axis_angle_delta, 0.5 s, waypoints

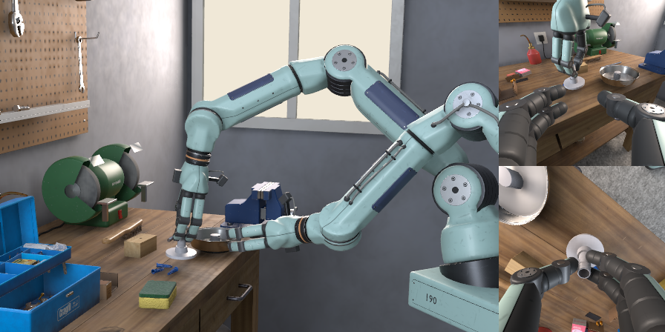R 520 -703 90, 15 -14 -98, 24 97 -10, 9, tips 0 -16 176, 15 15 178, -15 16 178. L 438 -537 108, 30 -92 -26, -95 -31 1, 48, tips 0 36 176, 15 -34 178, -15 -35 178. Camera 1317 1010 573, -49 -86 -17, -87 50 2

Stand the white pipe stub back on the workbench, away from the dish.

right position: 8.8 -4.1 0.3; rotation: 0.65 0.75 -0.14 1.6; gripper: 0.0; thumb: 0.0 1.0 -0.4; index: 0.0 -0.9 -0.3; middle: 0.0 -0.9 -0.3
left position: 0.0 0.0 0.0; gripper: 4.8; thumb: 0.0 0.0 0.0; index: 0.0 0.0 0.0; middle: 0.0 0.0 0.0
